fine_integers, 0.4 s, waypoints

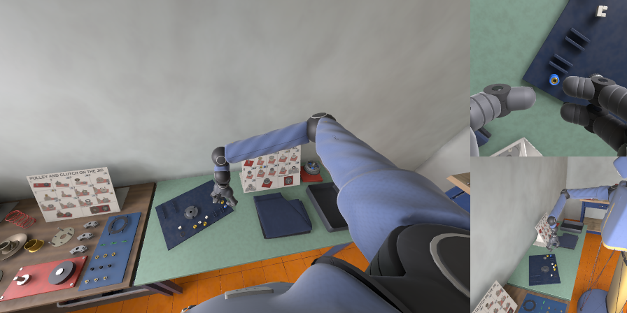R 620 -109 894, 3 0 -100, 71 71 2, 26, tips 0 -25 159, 15 23 160, -15 24 160. Base. Camera 137 -30 1733, 69 -21 -69, -29 -96 0
61955,-10887,89441,11924,28759,189,2569,0,-2470,15872,1517,2320,15988,-1517,2378,15985,0,0,0

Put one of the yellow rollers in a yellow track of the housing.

58249,3054,84621,14147,27935,26,2580,0,-2484,15786,1517,2329,15980,-1517,2386,15977,-1,0,0
